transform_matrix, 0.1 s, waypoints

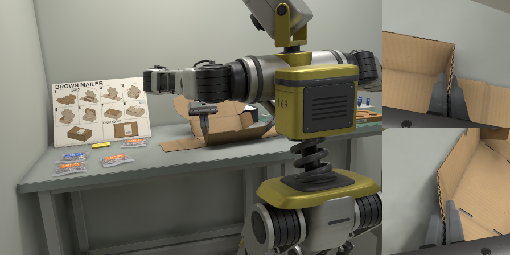R 432 -122 48, -10 75 -66, 68 53 50, 2. L 439 139 60, -43 5 -90, 3 100 4, 2. Base. Camera -792 494 386, 95 -23 -23, -25 -97 -7
right matrix: -0.727 0.679 -0.101 0.432 0.395 0.534 0.747 -0.122 0.561 0.503 -0.657 0.048; gripper: 0.002
left matrix: -0.904 0.033 -0.427 0.439 0.014 0.999 0.048 0.139 0.428 0.038 -0.903 0.060; gripper: 0.002
base: 0.000 0.000 0.000

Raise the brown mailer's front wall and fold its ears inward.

right matrix: -0.735 0.669 -0.111 0.432 0.394 0.554 0.734 -0.122 0.553 0.495 -0.670 0.048; gripper: 0.000
left matrix: -0.901 0.153 -0.407 0.439 0.085 0.980 0.181 0.134 0.426 0.128 -0.896 0.059; gripper: 0.000
base: -0.001 0.000 0.000
